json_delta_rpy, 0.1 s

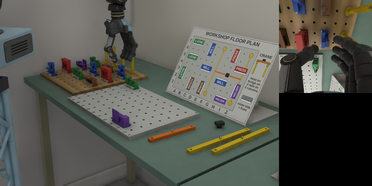R 751 -194 101, 5 -3 -100, 79 -61 6, 37, tips 0 -31 176, 30 28 179, 0 29 179, -30 29 178. Camera -813 -743 539, 90 26 -35, 28 -96 0

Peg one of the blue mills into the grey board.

{"arm": {"position": {"x": 0.1, "y": 0.1, "z": -2.3}}}
